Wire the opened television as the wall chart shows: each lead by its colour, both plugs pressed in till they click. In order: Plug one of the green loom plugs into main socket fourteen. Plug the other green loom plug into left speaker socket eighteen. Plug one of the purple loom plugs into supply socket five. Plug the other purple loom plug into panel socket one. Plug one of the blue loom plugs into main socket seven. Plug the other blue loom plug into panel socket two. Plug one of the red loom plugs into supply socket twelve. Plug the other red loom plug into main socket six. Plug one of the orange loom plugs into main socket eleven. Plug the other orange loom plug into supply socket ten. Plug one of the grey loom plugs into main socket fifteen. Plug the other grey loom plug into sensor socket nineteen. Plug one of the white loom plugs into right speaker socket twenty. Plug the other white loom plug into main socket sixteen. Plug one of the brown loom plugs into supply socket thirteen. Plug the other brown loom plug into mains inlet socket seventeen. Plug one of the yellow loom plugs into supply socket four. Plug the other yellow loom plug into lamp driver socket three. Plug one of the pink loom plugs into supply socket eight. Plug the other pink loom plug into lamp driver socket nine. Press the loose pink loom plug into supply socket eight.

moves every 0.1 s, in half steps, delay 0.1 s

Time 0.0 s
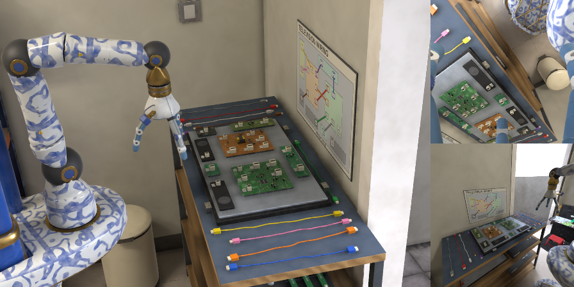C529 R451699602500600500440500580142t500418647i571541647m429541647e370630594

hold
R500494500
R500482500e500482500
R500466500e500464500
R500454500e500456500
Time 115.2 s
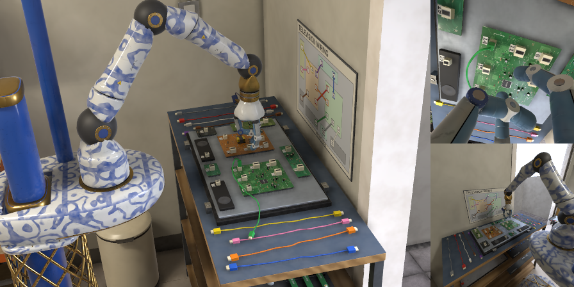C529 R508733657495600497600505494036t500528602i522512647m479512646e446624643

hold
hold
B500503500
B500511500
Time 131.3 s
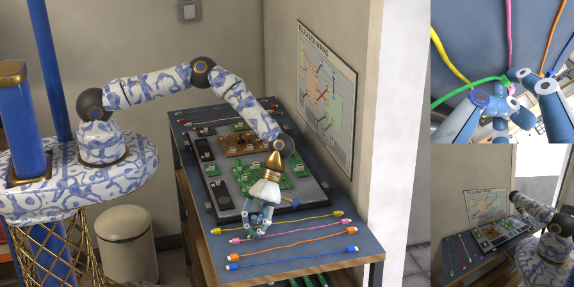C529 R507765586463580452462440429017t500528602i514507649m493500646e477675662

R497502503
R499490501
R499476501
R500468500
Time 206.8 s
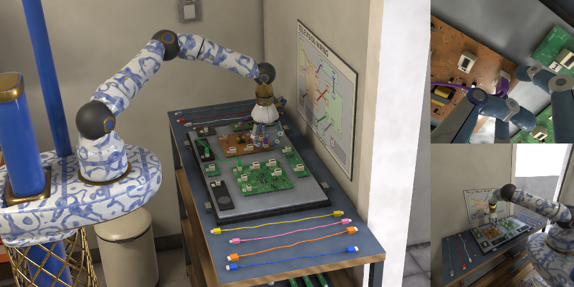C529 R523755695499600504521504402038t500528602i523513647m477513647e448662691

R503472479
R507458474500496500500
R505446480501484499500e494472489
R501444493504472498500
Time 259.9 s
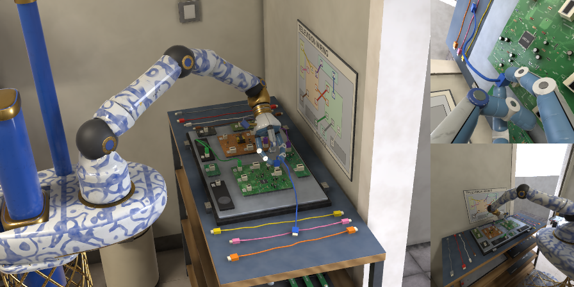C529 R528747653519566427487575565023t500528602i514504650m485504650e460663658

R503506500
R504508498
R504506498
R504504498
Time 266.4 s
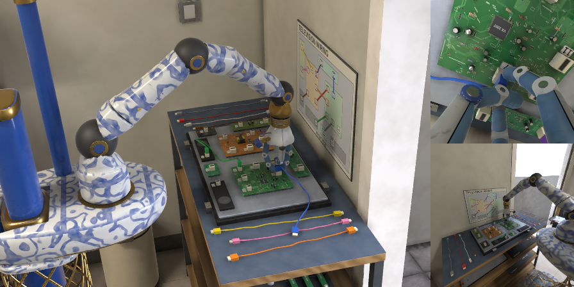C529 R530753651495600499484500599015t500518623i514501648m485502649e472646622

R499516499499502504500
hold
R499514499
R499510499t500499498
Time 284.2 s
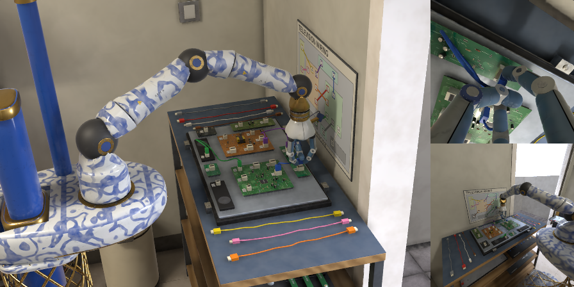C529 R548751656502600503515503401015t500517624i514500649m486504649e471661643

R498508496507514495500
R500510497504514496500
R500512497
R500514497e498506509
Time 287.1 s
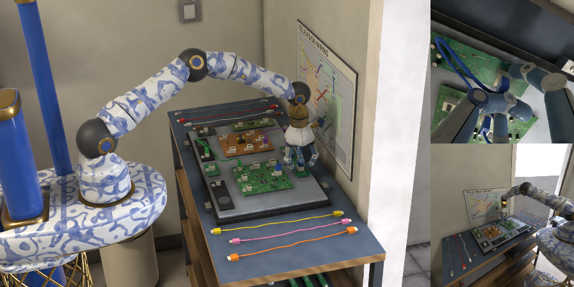C529 R548755656503600507508506401035t500527608i523507647m477510648e471661643

Rt500501495i501505500m499502500
Ri499503499m500501499
Rm500501499
hold
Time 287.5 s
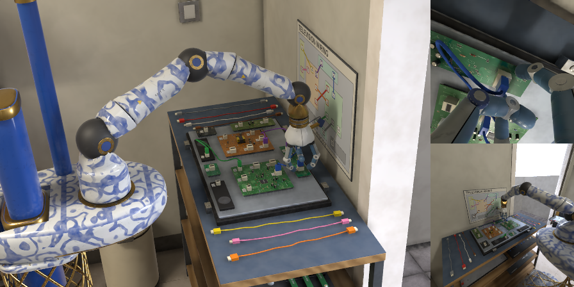C529 R548755656504600507508506401040t500529602i524513647m476513647e471661643

Ri500501500
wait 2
R500494494
R500488489
R501476482
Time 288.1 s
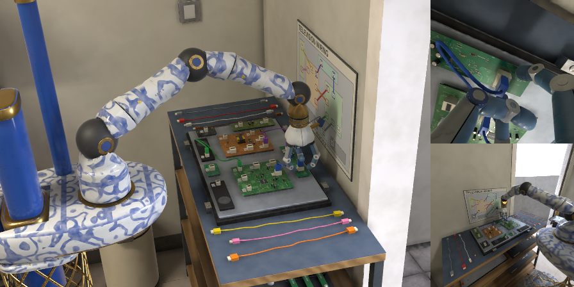C529 R548754655504600507509506401040t500529602i524514647m476514647e471659643

R500462476
R500442473
R500424476500500500500
R500410489500496497500
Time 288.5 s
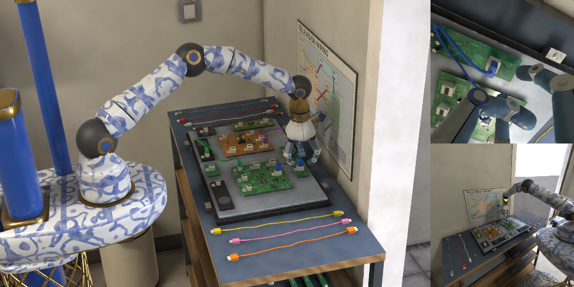C529 R548744650504600507509506401040t500529602i524514647m476514647e469652640

R499402501498490496500
R496412513500484494500
R497432521500482492500
R497456521498484493500
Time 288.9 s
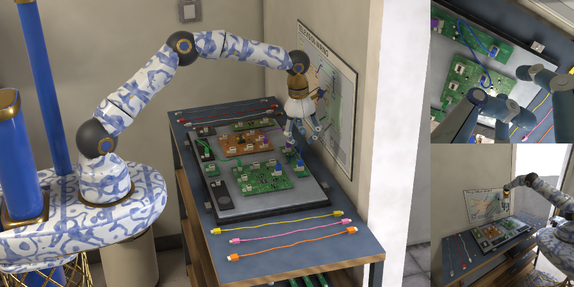C529 R548726650507599507516506401040t500529602i524514647m476514647e465645638

R498474517498488496500
R499488510
R500496503501498499500
R500500500
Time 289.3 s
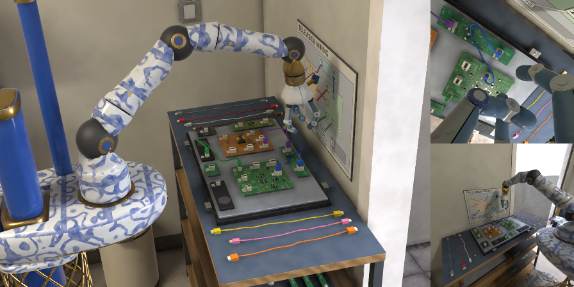C529 R548719654511599507525504403040t500529602i524514647m476514647e462642638

hold
hold
hold
B500502500
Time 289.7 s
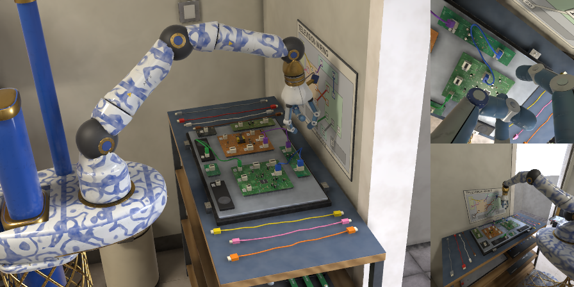C529 R548719654511599508525505403040t500529602i524514647m476514647e461642638

B500507500
B500515500
B500524500
B501531500
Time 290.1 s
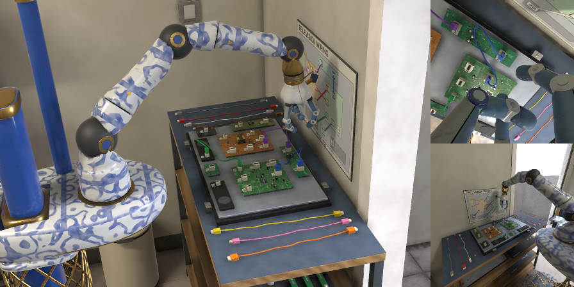C529 R547719658511599508525505403040t500529602i524514647m476514647e460642645

B501538500
B500543500
B500547500
B501548500
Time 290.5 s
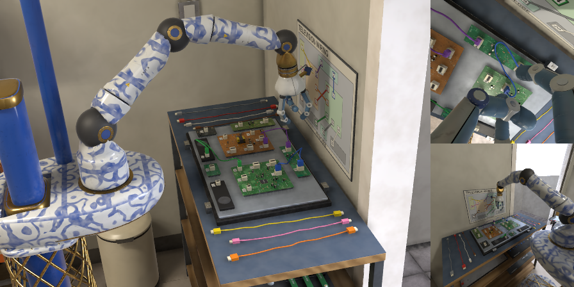C529 R543719676511599508525505403040t500529602i524514647m476514647e457642663

B501550500
B501549500
B500547500
B500544500
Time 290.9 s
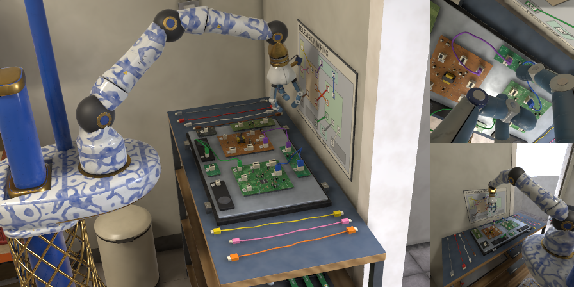C529 R540719695511599508525505403040t500529602i524514647m476514647e453642679

B501539500
B501534500
B500526500
B500518500
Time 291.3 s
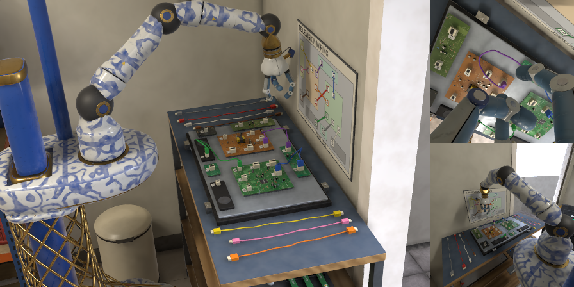C529 R536719712511599508525505403040t500529602i524514647m476514647e450642696

B500510500
hold
hold
hold
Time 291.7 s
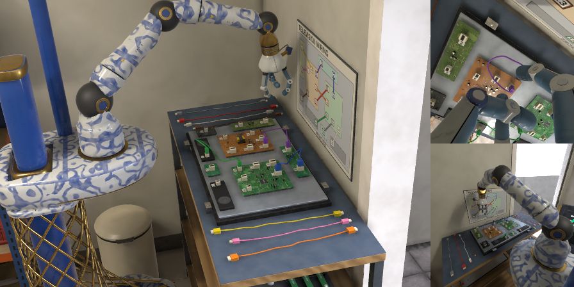C529 R535719717511599508525505403040t500529602i524514647m476514647e449642701

hold
hold
hold
R500500508500492497500
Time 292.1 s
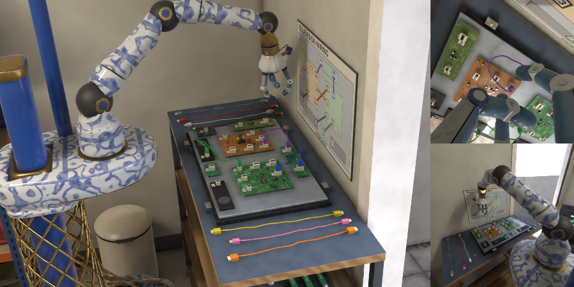C529 R535719717511599508525505403040t500529602i524514647m476514647e449642701

R500500521498484493500
R497500538495470485500
R495502558493456478500
R496504575490446472500
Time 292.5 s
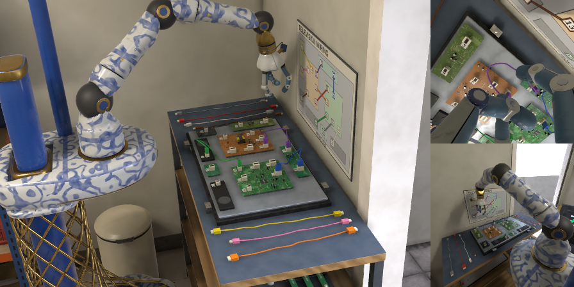C529 R535719723518598508542500409040t500529602i524514647m476514647e447640703

R497506589486440468500
R496508599483436465500
R494510601480438465500
R495512604476438464500
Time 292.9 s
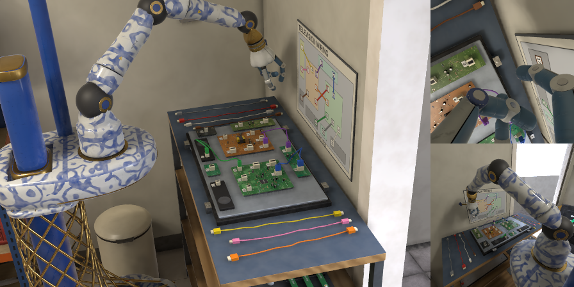C529 R534721746539591510578473444041t500529602i524514647m476514647e438639711

R496514605473440464500
R497518598473446467500
R498524588475452469500
R498536574479462475500
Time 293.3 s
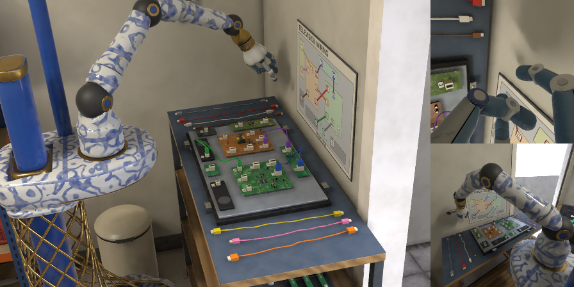C529 R534724765554583512584448482040t500529602i524514647m476514647e434643719

R498548558484474482500
R500560544488482486500
R500566535493488490500
R499570531494492492500
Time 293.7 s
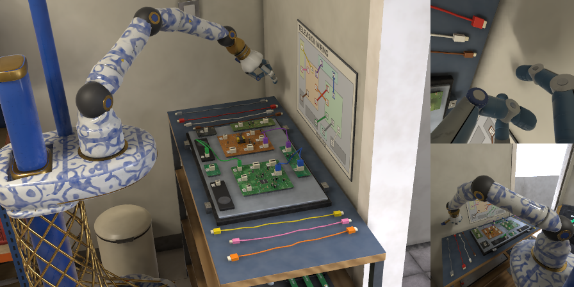C529 R534736777562578514578437504041t500529602i524514647m476514647e432654728

R499568531494492492500
R500562527495492493500
R498552523496492496500
R499536516497494497500
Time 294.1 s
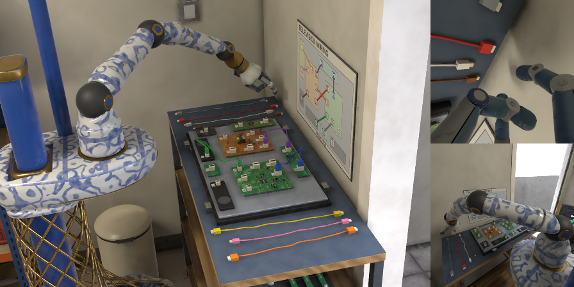C529 R534750784565575514574434512040t500529602i524514647m476514647e432666734

R499522510
R499510504500498497500
hold
R501500499500500500500
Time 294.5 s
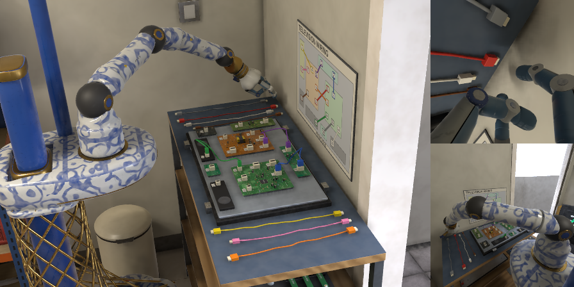C529 R534754786566574515573433514040t500529602i524514647m476514647e432672736

hold
hold
R500508500
R500520500
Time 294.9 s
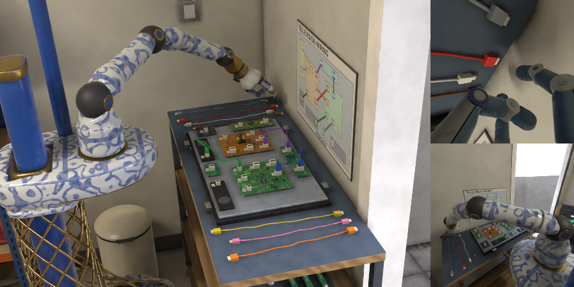C529 R534755786565574515573433514041t500529602i524514647m476514647e433672736

R501532499499500501500
R500540497500502503500
R500538497
R500530500
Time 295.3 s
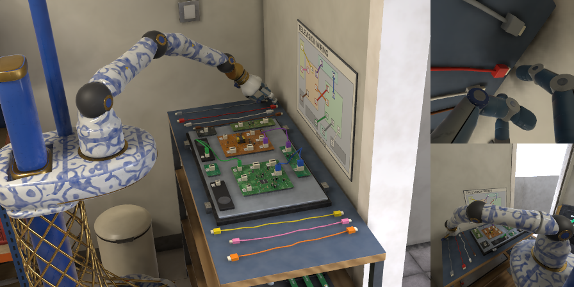C529 R534762786565575514574434513040t500529602i524514647m476514647e434677736

R500522500
R500510500
hold
hold
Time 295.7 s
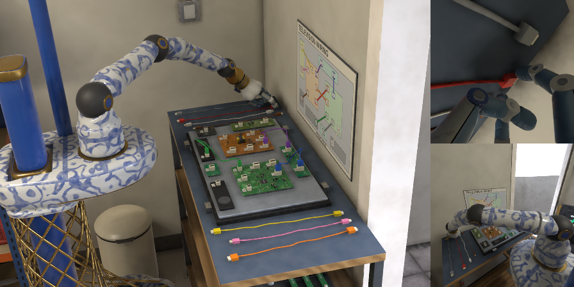C529 R534766785565575514574434513041t500529602i524514647m476514647e434680736

hold
hold
R500500500499500501500
R499500501
hold
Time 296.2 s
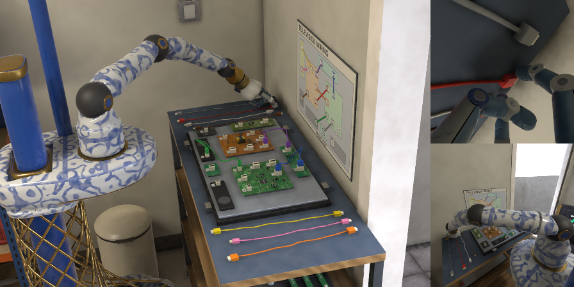C529 R534766786564575514574434514040t500529602i524514647m476514647e434680736

hold
hold
Ri492495501m508496501
Ri492495502m508496502
Ri492495501m508496501
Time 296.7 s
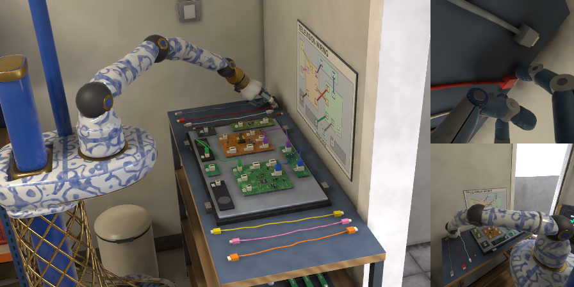C529 R534766786564576513574435514039t500529602i523513647m476513647e434680736

Ri490494499m510494499
Ri491495498m509494498
Ri488494497m510494498
Ri487493496m512494496
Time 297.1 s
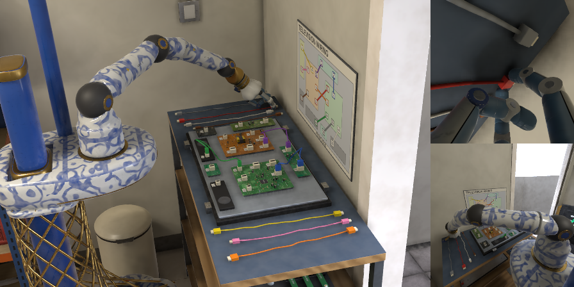C529 R534766786564575514574434514026t500529602i515508649m485508649e434680736

Ri487494495m514494495
hold
Ri487495495
hold
hold
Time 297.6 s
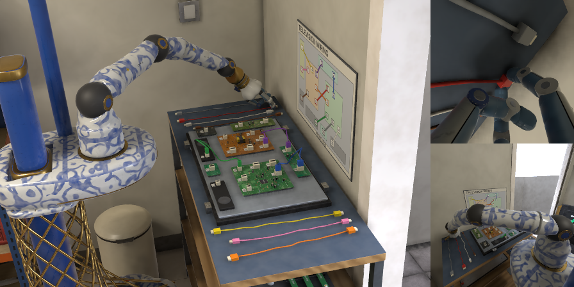C529 R534766786564575514574434514025t500529602i515507650m486507649e434680736

R500490500
R500476500
R500466500
R500464500
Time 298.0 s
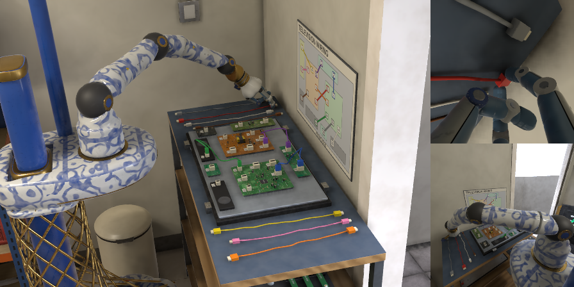C529 R534763786564576513574434514023t500529602i515504650m486504649e434678736

R500480500
hold
hold
hold
R497494497
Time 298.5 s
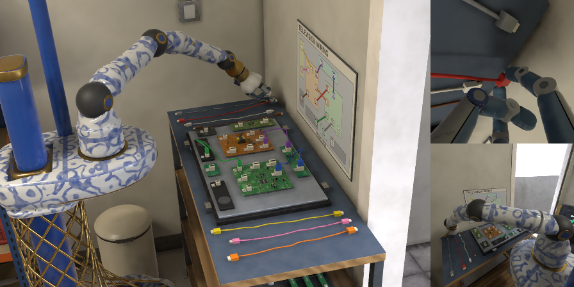C529 R534759786564576513574435514023t500529602i515504650m486504649e434675736

R493488499
R486478498
R481470497500500503500
R474458493499500504500
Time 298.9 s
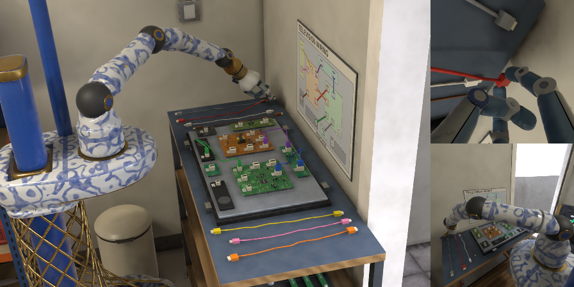C529 R531755785564576514575435514023t500529602i515504650m486504649e431670736

R469448493499500504500
R460438493499500504500
R454430491497500506500
R446416488497500506500
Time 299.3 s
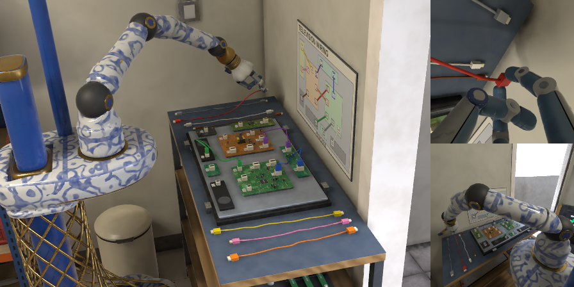C529 R524743784562578514576437515023t500529602i515504650m486504649e427660734

R441408487499502507500
R436400487498502509500
R433392487496500510500
R430390485496500510500
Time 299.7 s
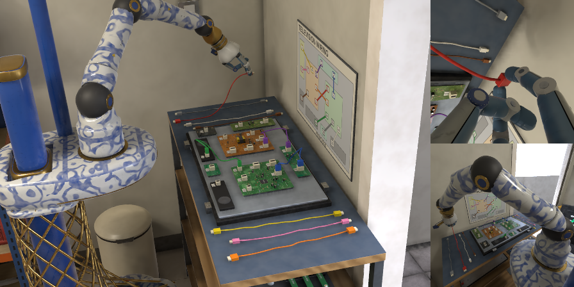C529 R510723781558581513579441516023t500529602i515504650m486504649e416643728

R431392486498502509500
R434394486498504509500e456450459
R437400486498506511500e464462462
R447410487496510513500e479472470
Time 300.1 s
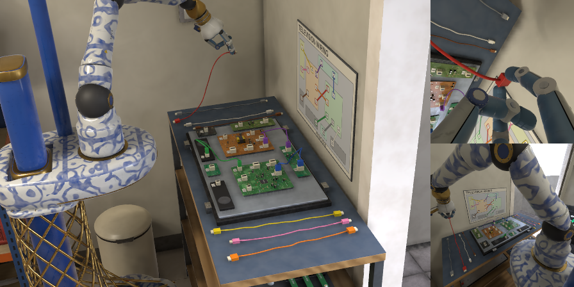C529 R495699778552584512583446516023t500529602i515504650m486504649e406628717

R456420486498514514500e489482479
R460430485498520517500
R467440480499526518500
R475452477501530520500
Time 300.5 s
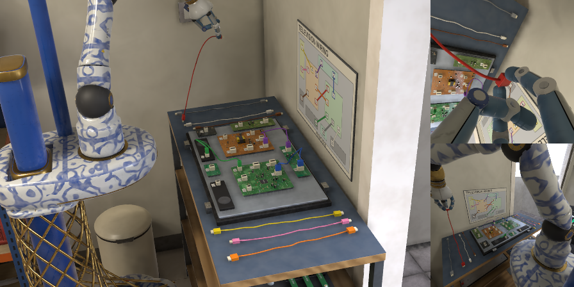C529 R484681774543590505590457503023t500529602i515504650m486504649e402623711

R479462475502534524500
R488476475504538525500
R495486473505544527500
R502494472507548528500
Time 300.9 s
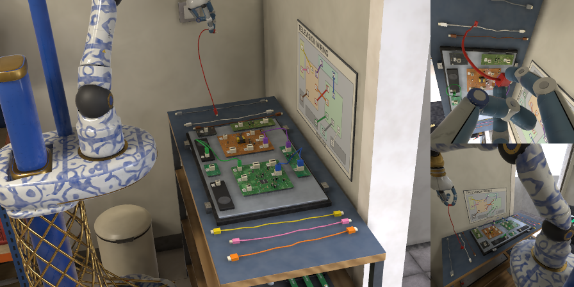C529 R481676769528596499594472480023t500529602i515504650m486504649e406624711

R507500474508550527500
R512502475512552525500
R513504477515552525500
R515504481517552523500
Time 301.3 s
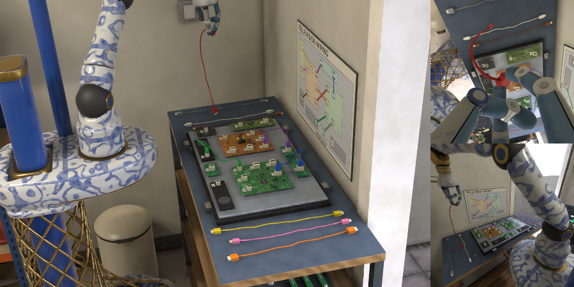C529 R482676763508600500582493444023t500529602i515504650m486504649e414627713

R519504485518550522500
R524504492521548519500
R527504495521546516500
R525504499519540515500
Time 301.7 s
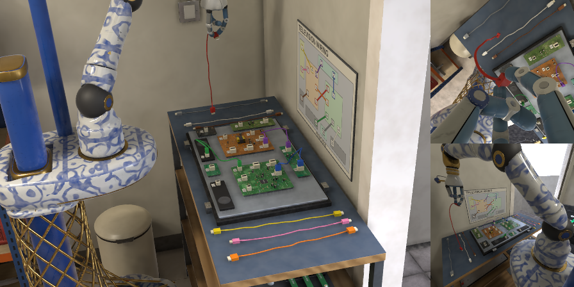C529 R487677761494599516551517416023t500529602i515504650m486504649e422628709

R526504502517536511500
R524502503516532509500
R521500503513526507500
R519502503510520504500
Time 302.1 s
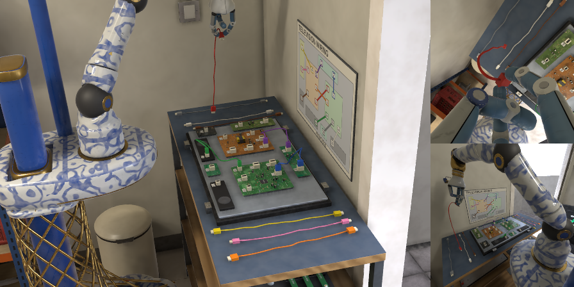C529 R491677762491596527530529409023t500529602i515504650m486504649e425628708

R516502504509516502500
R511500502507512501500
R506500503504506501500
R501500501503502500500
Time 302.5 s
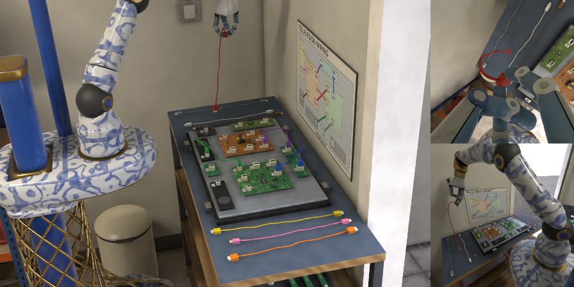C529 R494677763493594534519535408023t500529602i515504650m486504649e426628707

hold
R501498499
hold
R500500500
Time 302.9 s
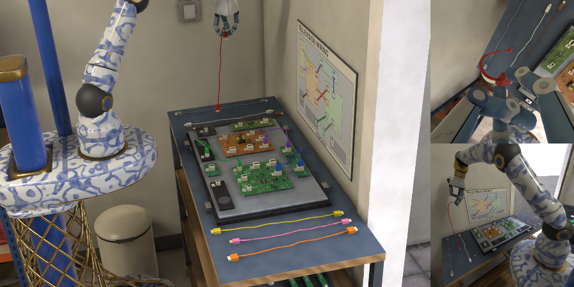C529 R495677763493594534518535408023t500529602i515504650m486504649e426628707

hold
hold
R498502496
R497506489
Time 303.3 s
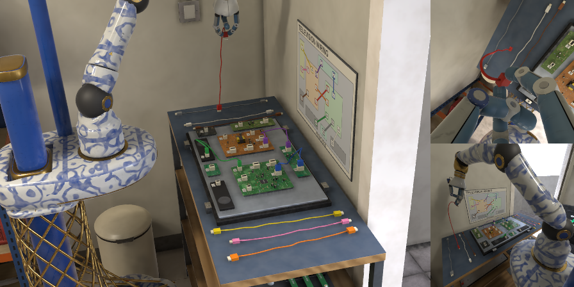C529 R495678763493594534519535408023t500529602i515504650m486504649e426628707

R493512478e484490496
R490520466501500501500
R488528451504500501500
R487534434504500501500
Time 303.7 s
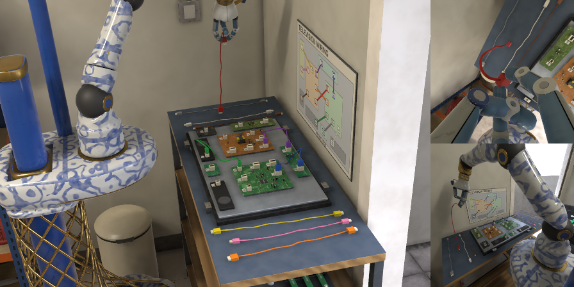C529 R493682756493593536518537409023t500529602i515504650m486504649e421623703

R488538418509500502500
R489540408511500502500
R490544399516500504500
R491548389519500503500
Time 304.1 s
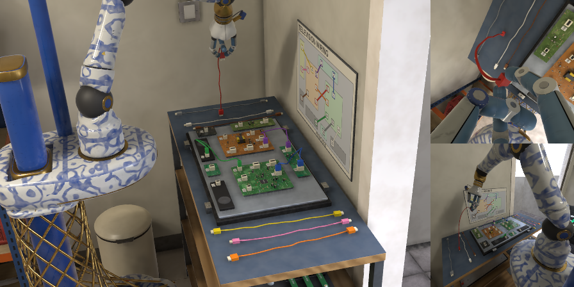C529 R490690739492590543518544412023t500529602i515504650m486504649e418618695

R494552388520500505500
R494558394522500506500e532504477
R496568398522500506500
R496574404520498505500
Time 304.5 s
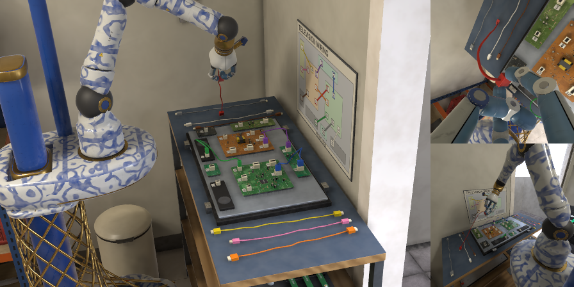C529 R489703715489581558515559421023t500529602i515504650m486504649e421616686

R496580412520498505500
R495586420520500505500
R496588431516500504500
R498584443510500501500e577556487
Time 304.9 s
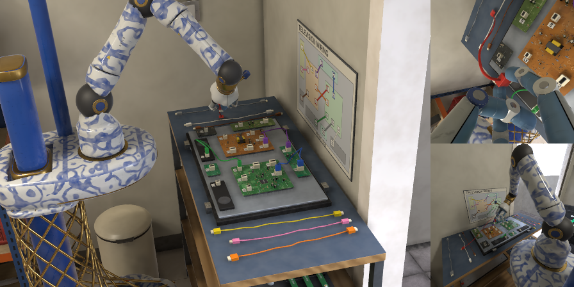C529 R488723695486569571513572432023t500529602i515504650m486504649e443627681

R498574458504500501500e563554490
R499566469501500501500e550546489
R499554477e536536490
R498540485500500500500e525528493
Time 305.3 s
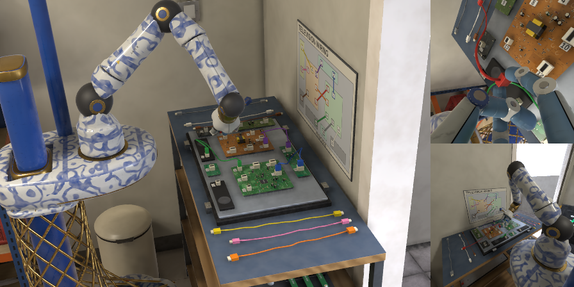C529 R488737688485567573512574434023t500529602i515504650m486504649e453635679

R497526492
R500516494
R500510497
hold
